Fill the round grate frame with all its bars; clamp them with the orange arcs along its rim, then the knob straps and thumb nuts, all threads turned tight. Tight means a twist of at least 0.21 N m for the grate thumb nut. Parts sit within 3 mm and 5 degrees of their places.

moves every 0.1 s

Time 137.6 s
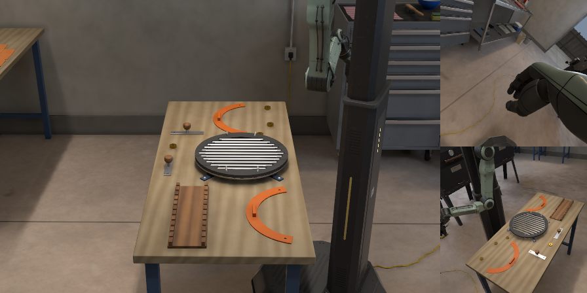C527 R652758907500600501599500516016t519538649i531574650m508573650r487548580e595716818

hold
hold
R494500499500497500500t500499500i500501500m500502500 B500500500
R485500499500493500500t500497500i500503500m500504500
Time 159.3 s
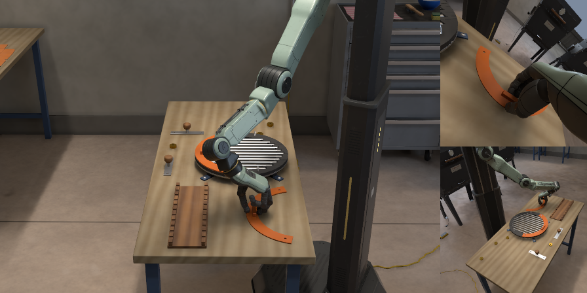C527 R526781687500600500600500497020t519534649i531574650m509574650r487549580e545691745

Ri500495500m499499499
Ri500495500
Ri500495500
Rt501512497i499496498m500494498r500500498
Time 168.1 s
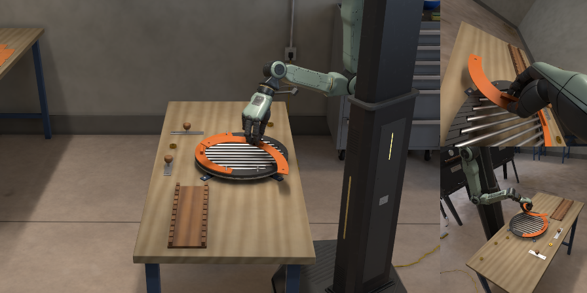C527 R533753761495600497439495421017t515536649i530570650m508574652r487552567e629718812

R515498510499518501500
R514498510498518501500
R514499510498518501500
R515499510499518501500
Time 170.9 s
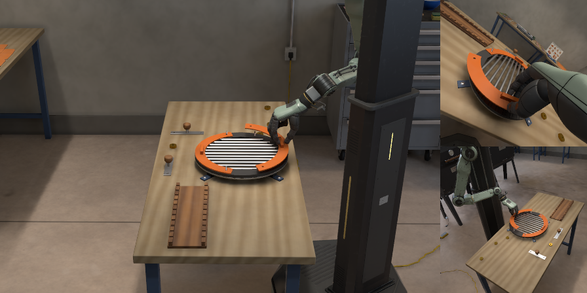C527 R557762777488599500401488507016t515536649i530569649m508573651r487552567e649706846

R502500499500508507500
R502499499499508506500
R501499499499506504500
R501499499
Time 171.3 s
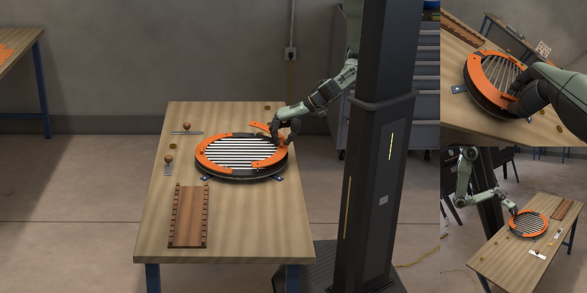C527 R557763777481598501403481517016t515536649i530569649m508572651r487552567e642707850

R501499499
R501500500
hold
R500500500
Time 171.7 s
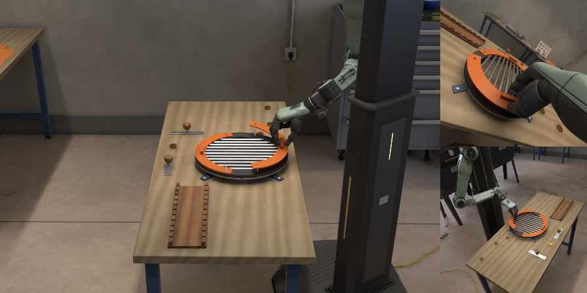C527 R557763777481598501403481517016t515536649i530569649m508572651r487552567e641707850

R500500500
R500502500
R500504500
R500506500
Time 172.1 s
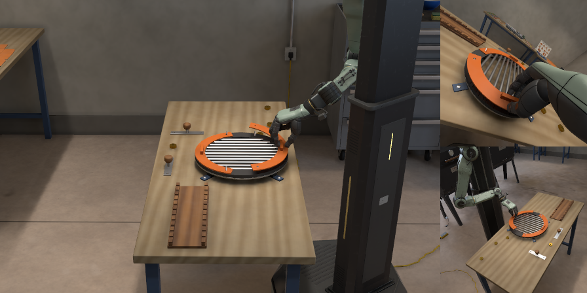C527 R557765777481598501403481517016t515536649i530569649m508572651r487552567e641707850

R500507501
R500508501
R500507500
R500503500
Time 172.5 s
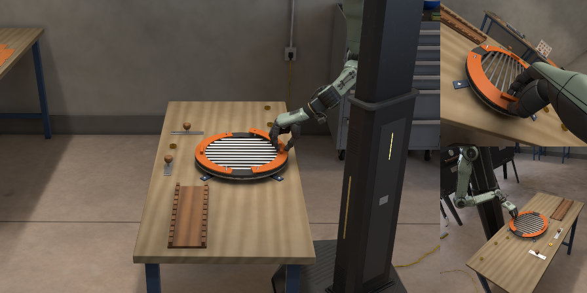C527 R557769777481598501403481517016t515536649i530569649m508572651r487552567e641707849

R501500500
hold
hold
hold
R500491501
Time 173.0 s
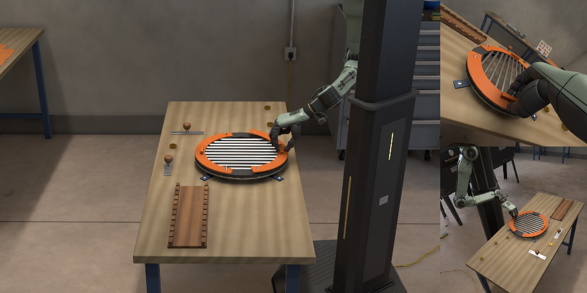C527 R557769777481598501403481517016t515536649i530569649m508572651r487552567e641707850

R500482501
R500478500
R500480499
R500487499
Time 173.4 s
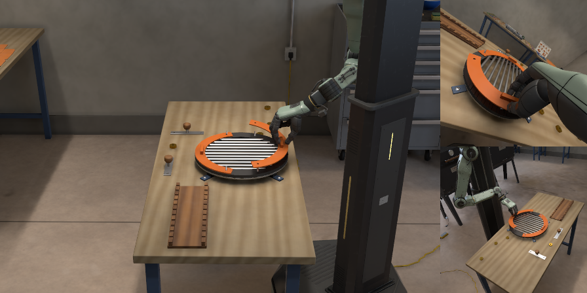C527 R557761777481598501403481517016t515536649i530569649m508572651r487552567e641707850

R500494500
hold
hold
hold
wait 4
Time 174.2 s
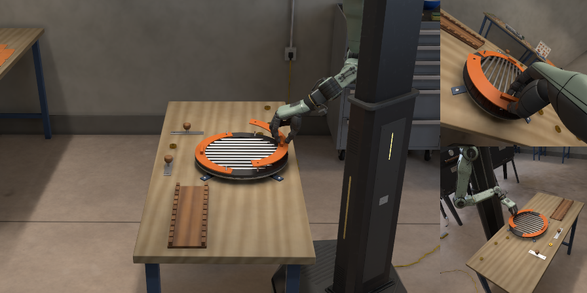C527 R557761777481598501403481517016t515536649i530569649m508572651r487552567e641707850

R499501501498500500500t508531489m500487494
R498504501495499499500
R498505502494499498500
R498504502495500498500
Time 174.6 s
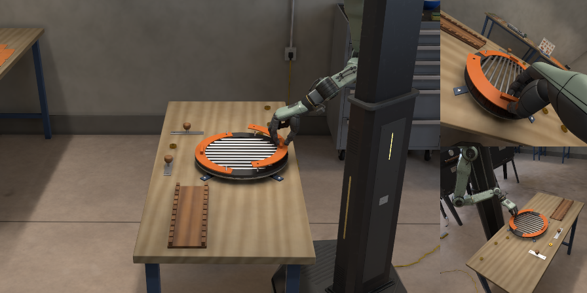C527 R556763777484599494403485517016t515536649i530569649m509572651r487552567e646706849

R499502502497500499500
R500500501
R500499500
R500500500
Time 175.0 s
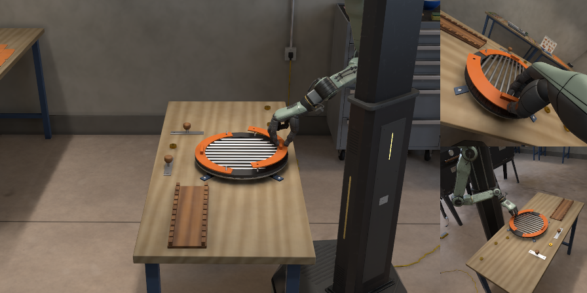C527 R556764777485599493402487517016t515536649i530569649m509572651r487552567e648705848

hold
R500499500
R500501500
R500504500
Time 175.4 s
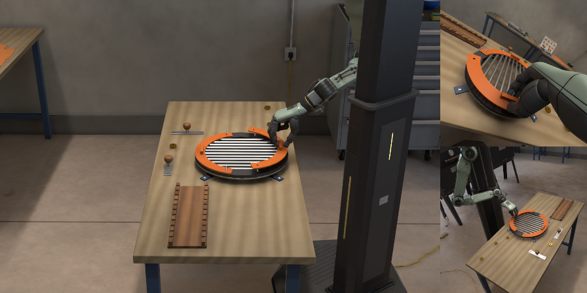C527 R556766777485599493402486517016t515536649i530569649m509572651r487552567e648705848

R500507500
R500508500
R500510500500500500500t506525490i499489496m499486493
R501508501
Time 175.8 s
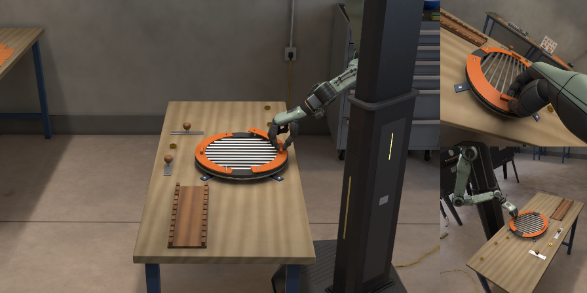C527 R556769777484598492403486517006t517543647i530566648m509569649r487552567e648706848

R501506501m498486494
hold
hold
hold
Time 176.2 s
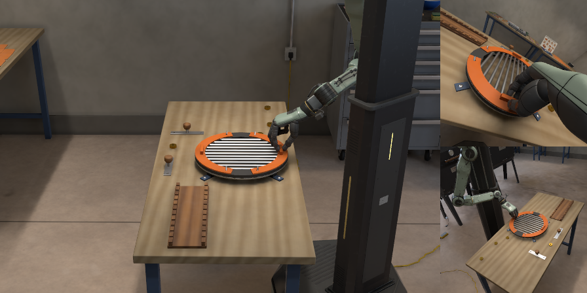C527 R556770777485599492402486517006t517543647i531567649m507570650r487552567e648706848

hold
R500494501
R500486501
R500480500
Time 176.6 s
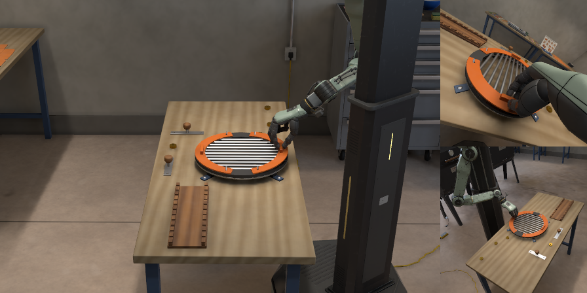C527 R556767777485599492402486517006t517543647i531567649m507570650r487552567e648706848

R501480500
R501487500t505522492i497486495m500484492
hold
R501500500t503515494i498492497m500492496
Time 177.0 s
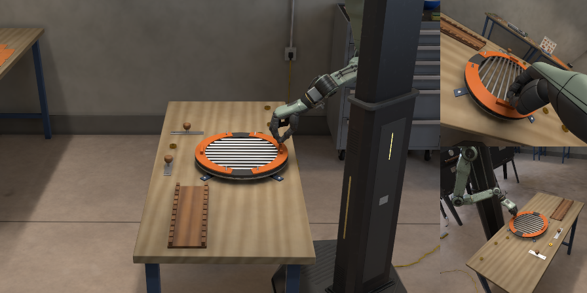C527 R556762778485599492402486517000t519553644i530562648m508562647r487552567e649705848

Ri498492497m499492497
R499501500t500491504i501503502m500502503r500497512
Rt500494504i501501502m501500502
Ri500499502m501500502
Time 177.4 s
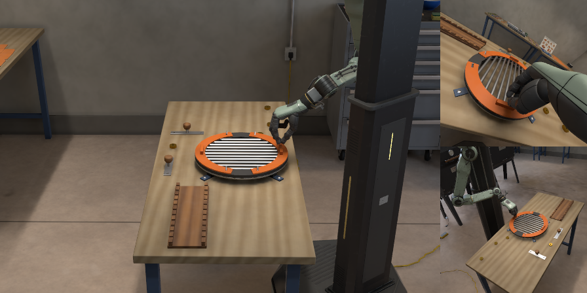C527 R556762777485599493402486517000t519548648i531564650m508563649r487548578e649705848

R500497500t500494502i500506501m500507501
R498490500t500492501i500510500m500511500r500500501
R492485499500499500500t500489500i500513500m500513500
R482488498501497499500t500489500i500512500m500511500
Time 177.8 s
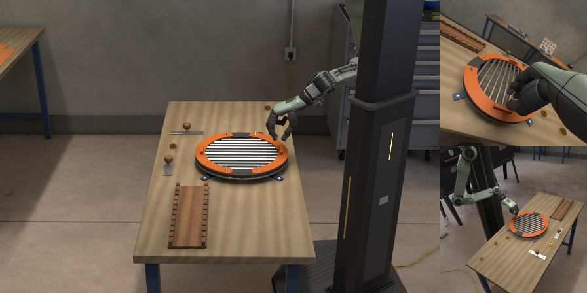C527 R554758777485599492402486516017t519538649i531574650m508575650r487548580e649706847

R473492497501495499500t500489500i500511500m500511500
R468493496501494499500t500489500i500511500m500511500
R462495496501493499500
R456497496501492499500
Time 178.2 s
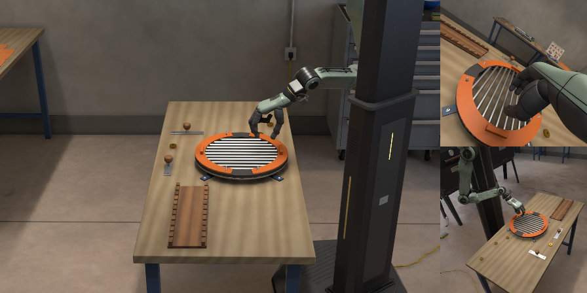C527 R539755776488599493401488506041t519526649i531587650m508587650r487548580e649711830

R452499496502492499500
R448499496502491499500
R446499496502490499500
R445499495502490499500
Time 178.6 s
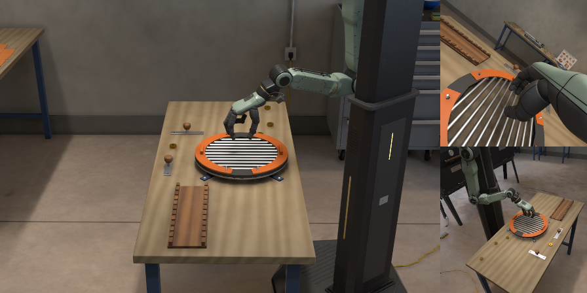C527 R519755774491599494401491493042t519526649i531587650m508587650r487548580e633717815

R446499495502490499500
R446499495502490499500
R446500495502491499500
R446500494502491499500
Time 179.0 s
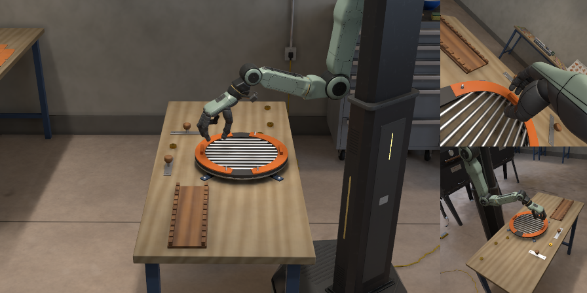C527 R492755772495600496403494477043t519526649i531587650m508587650r487548580e608718806

R446500494502490499500
R446500494502490499500
R448501494501491499500
R449503495501491499500
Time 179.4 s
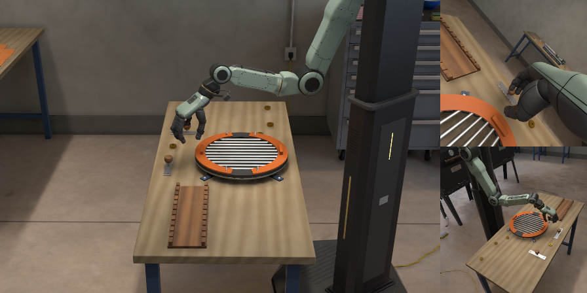C527 R468755770498600498407498462043t519526649i531587650m508587650r487548580e582712802

R454507495502492499500
R460512495502493499500
R468516495501494500500
R480518497
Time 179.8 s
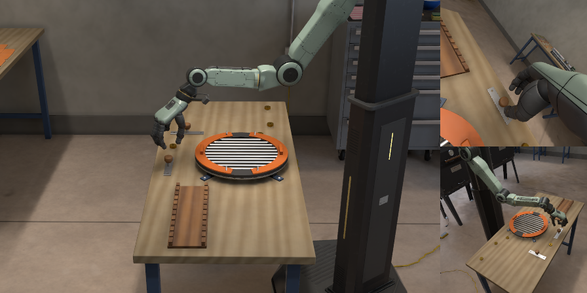C527 R451761769500600500412500453043t519526649i531587650m508587650r487548580e562701801

R491517498500499500500
R499511499500499500500
R501504499
hold
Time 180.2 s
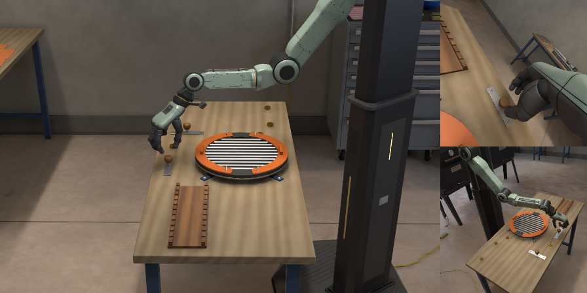C527 R450764769500600500412500452043t519526649i531587650m508587650r487548580e558699800

hold
hold
hold
hold
R500506499
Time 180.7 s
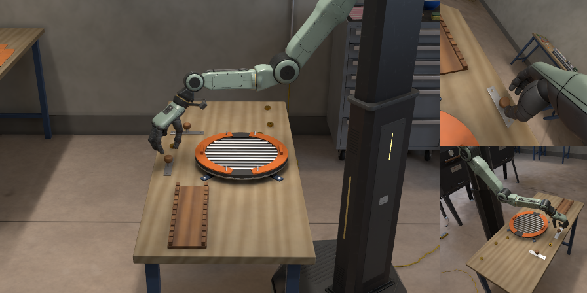C527 R450765769500600500412500452043t519526649i531587650m508587650r487548580e559699800

R500513499
R500519499500500501500
R500522499
R500519500
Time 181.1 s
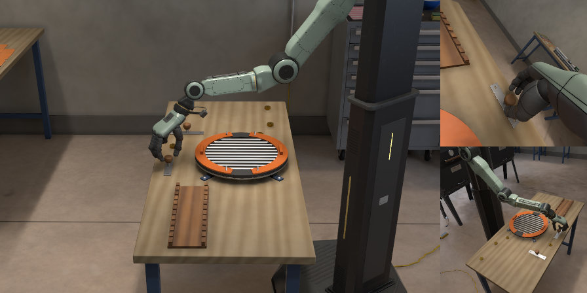C527 R450773768500600500412500452043t519526649i531587650m508587650r487548580e558699800

R500512500
R500506500
hold
hold
hold
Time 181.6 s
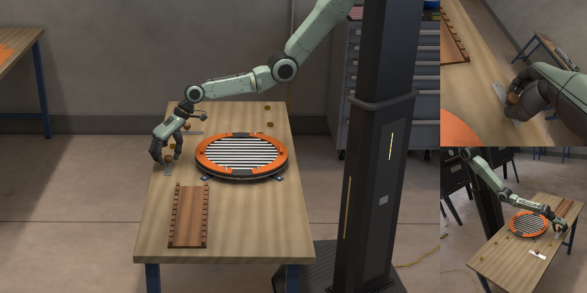C527 R450776768499600500412500452043t519526649i531587650m508587650r487548580e557698800

hold
Rt501504500i500495500m500496500
Rt501506500i500493500m500495500
Ri500493500m500495500
Rt500504500i500493499m500495500
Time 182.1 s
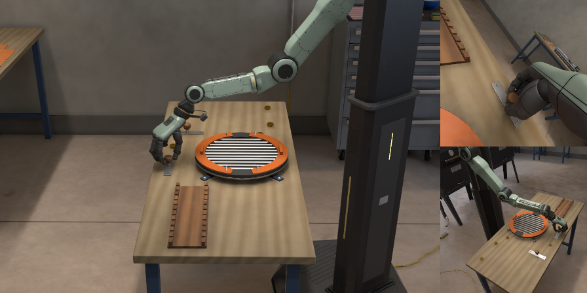C527 R450776768499600500412500452031t520531649i531580650m508582650r487548580e557698800

Rt500504500i500493499m500495500
Ri500494500m500495500
Rt500498500i500501500m500495500
Rt500498500i500501500m500495500
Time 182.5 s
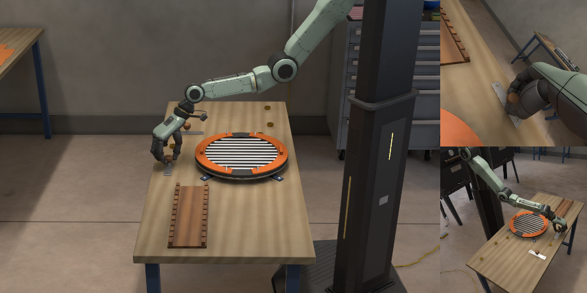C527 R450776768499600500412499452027t520531649i531576650m508577650r487548580e557698800

Rt500508499i499496499m500498499r500500499
Rt501516496i499492498m500497497r500500496
Rt501512498i499494499m500498499
Rt501511497m500496498r500500496
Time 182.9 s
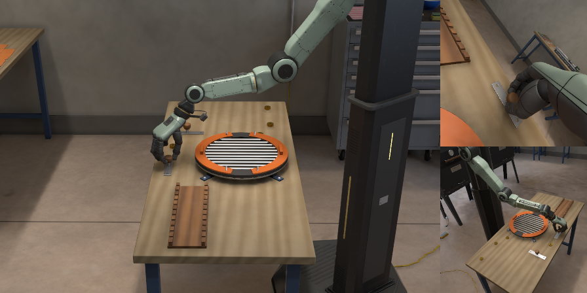C527 R450776768499600500412500452024t519533649i531575650m508577650r487549576e557698800

Rt501512497i499493498m499494498r500500497
Rt501514497r500500497
Rr500500497
Rm500495498r500501497
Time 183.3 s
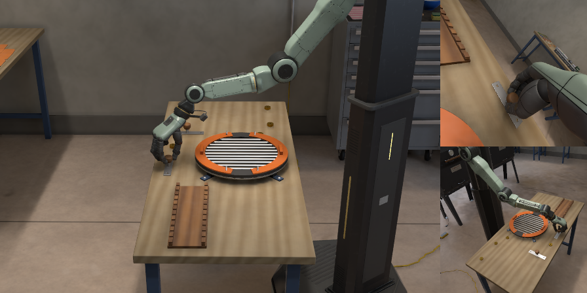C527 R450776768499600500412499452023t519534649i531575650m508577650r487549573e557698800

R500495500r500501497
R501487500
R502475502500501500500r500501497
R506464504500503500500
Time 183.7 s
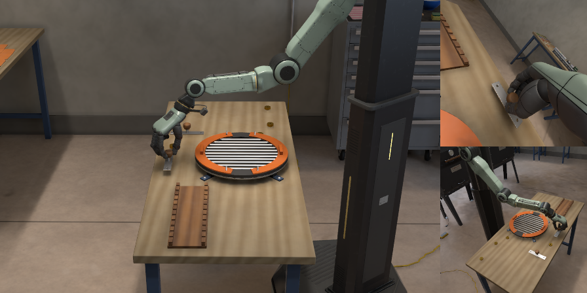C527 R450768769499600500412499453023t519534649i531575650m508577650r487550569e559699800

R510461507500506500500t502516495i499491497m500493497r500501498
R516465511500510500500t502518495m500492497r500501499
R521470515500512499500t502519494i498490497
R524477518500515499500
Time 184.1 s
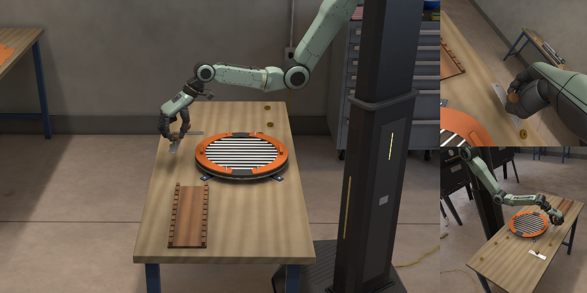C527 R458753774499600500406499467022t519534648i531575650m508577650r487551567e569706801

R526484520500517499500
R528491520501518499500
R528495520501518500500
R528498520500518500500
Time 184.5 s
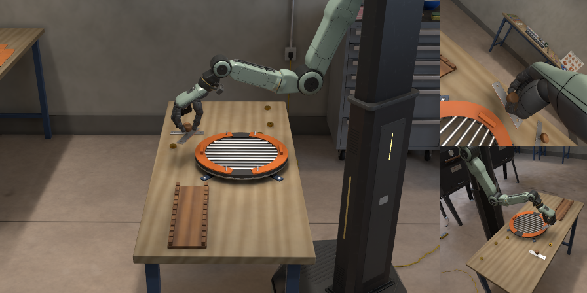C527 R470750783499600500400499494022t519534648i531575650m508577650r487551567e582712803

R528500521500518499500
R527500521501518499500
R527500520501518499500
R527501519500519499500
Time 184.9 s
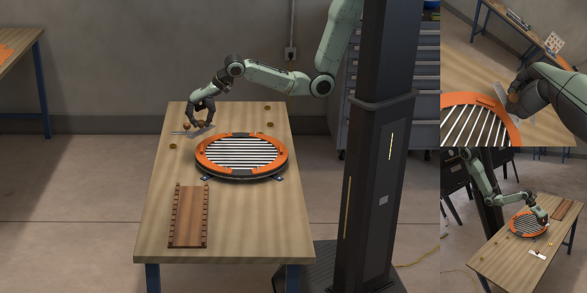C527 R482750791499600500402499521022t519534648i531575650m508577650r487551567e593715804

R527501519500519500500
R526500519501518500500
R526500520501518499500
R527500520501518499500
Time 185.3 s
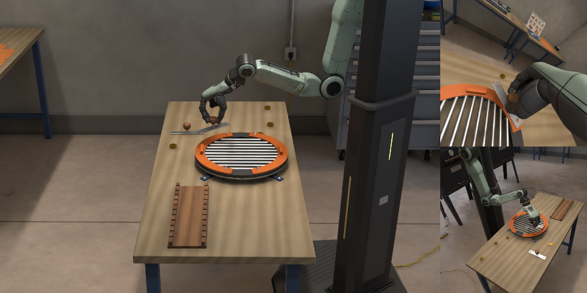C527 R494750800499600500412499547022t519534648i531575650m508577650r487551567e603717806

R527501520500518499500
R527501520500518499500
R528501520501518499500
R528502520501518500500
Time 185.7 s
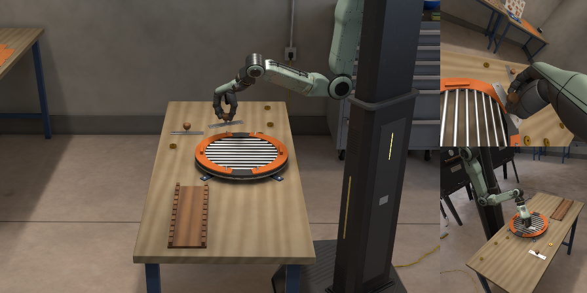C527 R506750808499600500428499569022t519534648i531575650m508577650r487551567e611718807

R527503520500518500500
R525505519500516499500
R523507517501514499500
R519509514501512499500
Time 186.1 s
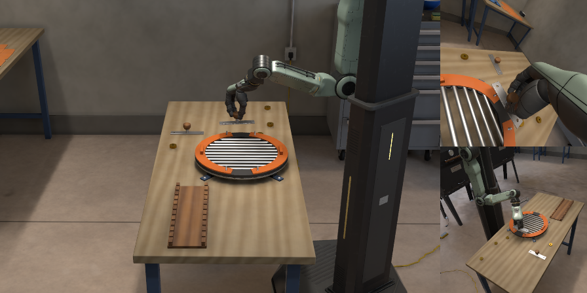C527 R516752816499600500446499584022t519534648i531575650m508577650r487551567e618718809

R514511510500509499500
R508509506500505500500
R505506504501503500500
R503503502
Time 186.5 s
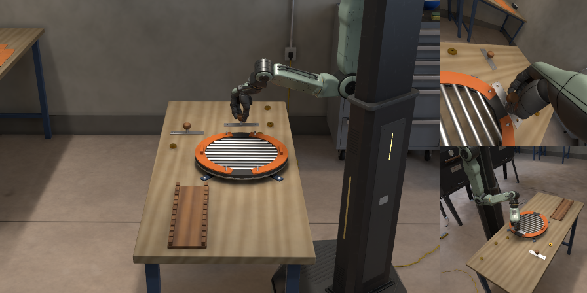C527 R520756818499600501452499588022t519534648i531575650m508577650r487551567e621718810

hold
R500500500
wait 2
R499504493500499501500
R498508487501499502500
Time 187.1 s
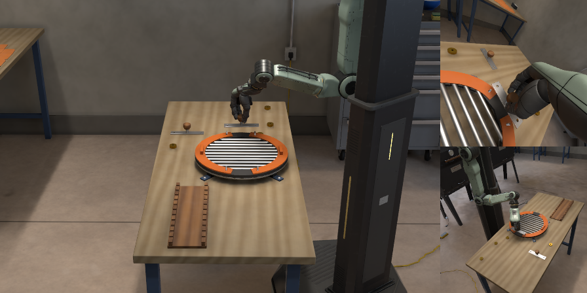C527 R520757817499600501452499588022t519534648i531575650m508577650r487551567e621718810

R499508489
R499505495
R499506499
R500508500t503518495i498489496
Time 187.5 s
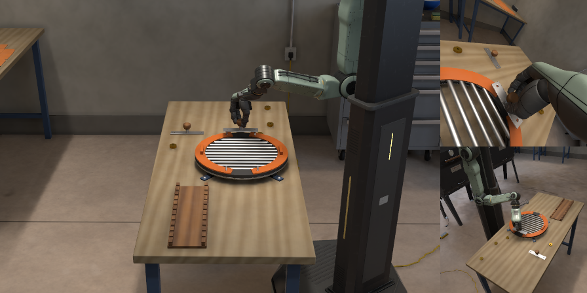C527 R519760814498600502452497587022t519534648i531575650m508577650r487551567e621718810

R501510501
R501511500
R500507500
hold
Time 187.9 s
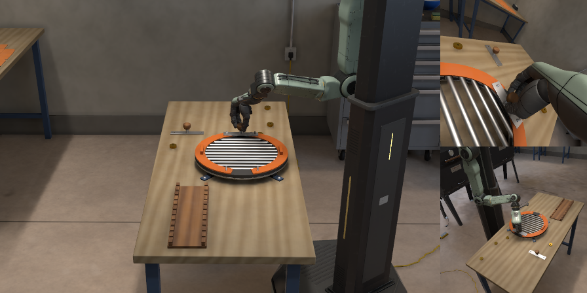C527 R519764814498600502451497587022t520534648i531575650m508577650r487551567e622718810

hold
hold
hold
Rt501509498i499494499m500496499
Rt499500500i500499500m500499500
